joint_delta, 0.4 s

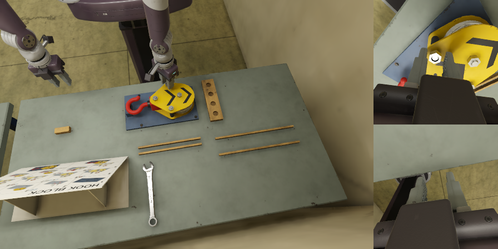R joints 34 11 63 102 -1 5 -33, 266 -326 146, -1 0 -100, -1 -100 0, 35. L joints -24 25 58 96 98 0 52, 308 79 104, 1 -1 -100, 80 59 1, 29. Torso joints 895. Base. Camera 812 81 816, -39 6 -92, 16 99 0

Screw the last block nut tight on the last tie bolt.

L498493510495361498371471 B500500500
